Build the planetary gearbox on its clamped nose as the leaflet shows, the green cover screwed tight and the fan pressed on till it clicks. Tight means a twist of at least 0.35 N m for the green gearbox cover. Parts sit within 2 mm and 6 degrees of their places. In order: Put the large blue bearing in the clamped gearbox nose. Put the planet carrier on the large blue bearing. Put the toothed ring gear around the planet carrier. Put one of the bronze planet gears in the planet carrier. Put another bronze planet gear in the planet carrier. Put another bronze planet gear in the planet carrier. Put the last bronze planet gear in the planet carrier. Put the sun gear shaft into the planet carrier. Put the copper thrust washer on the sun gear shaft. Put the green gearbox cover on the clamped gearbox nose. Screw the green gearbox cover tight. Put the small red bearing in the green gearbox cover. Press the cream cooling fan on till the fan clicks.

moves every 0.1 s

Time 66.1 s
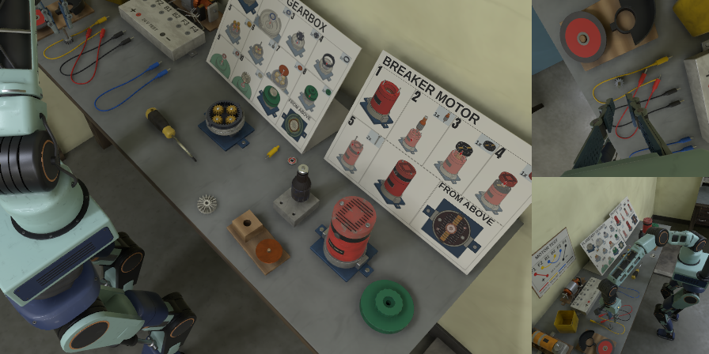C557 R358731528500600499583501556028e388635449

R493502519
R497500511
R498500506
hold
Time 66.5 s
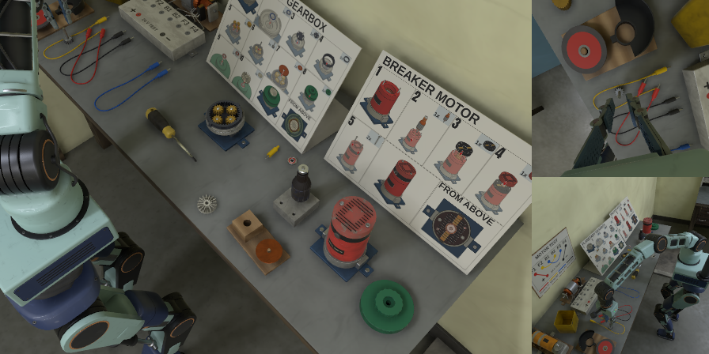C557 R357732532500600500582500557028e385642452

hold
hold
R499504501
R497510501
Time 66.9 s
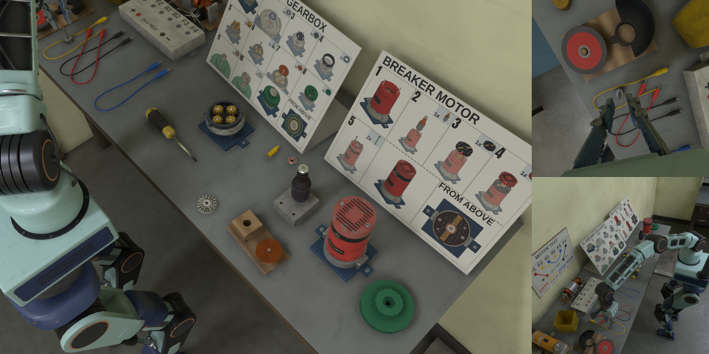C557 R357733532500600500582500557028e385642452

R497516501
R498517501
R500514501
R500510500
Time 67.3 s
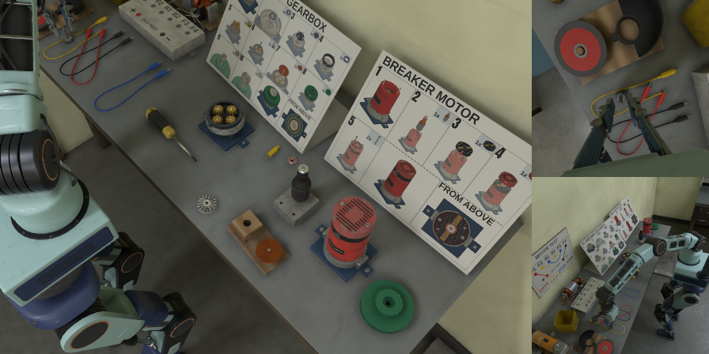C557 R356740532500600500582500557028e384646453

R500507500
R500504500
R500502500
hold
hold
